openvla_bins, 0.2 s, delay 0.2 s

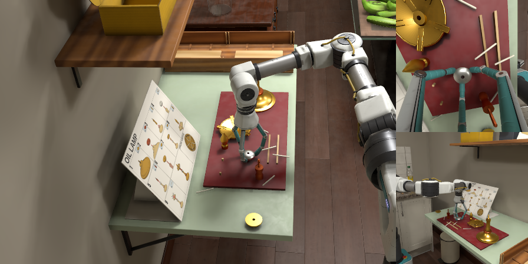R 177 80 1855, 10 75 65, 61 47 -64, 40, tips 0 -25 199, 24 14 199, -23 14 199. Base. Camera 2134, -10 -75 -65

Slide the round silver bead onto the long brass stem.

132 86 143 128 128 128 37 128 128 128 128 128 128 128 128 128 128 128 128
